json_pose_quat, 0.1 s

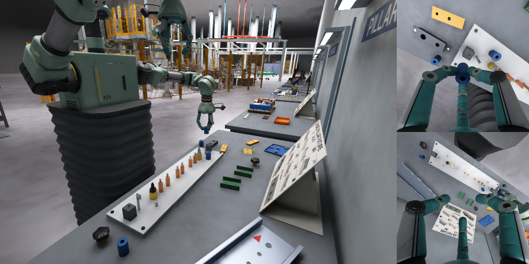R 378 48 539, 0 0 -100, 0 100 0, 57, tips 0 -36 146, 32 18 146, -32 18 146. L 349 380 160, 0 1 -100, 87 -49 0, 21, tips 0 18 146, 16 -10 147, -16 -9 147. Base. Camera 801 -543 492, -45 83 -33, 88 48 1
{"right": {"position": [0.378, 0.048, 0.539], "rotation": [0.001, 0.000, -1.000, 0.001], "gripper": 0.057, "thumb": [0.000, -0.036, 0.146], "index": [0.032, 0.018, 0.146], "middle": [-0.032, 0.018, 0.146]}, "left": {"position": [0.349, 0.380, 0.160], "rotation": [0.003, -0.863, -0.506, -0.003], "gripper": 0.021, "thumb": [0.000, 0.018, 0.146], "index": [0.016, -0.010, 0.147], "middle": [-0.016, -0.009, 0.147]}, "base": [0.000, 0.000, 0.000]}

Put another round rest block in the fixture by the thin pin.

{"right": {"position": [0.378, 0.047, 0.540], "rotation": [0.001, 0.000, -1.000, 0.000]}, "left": {"position": [0.345, 0.292, 0.160], "rotation": [0.000, -0.923, -0.385, -0.001], "gripper": 0.006, "thumb": [0.000, 0.006, 0.140], "index": [-0.001, 0.000, 0.137], "middle": [0.001, 0.000, 0.137]}}
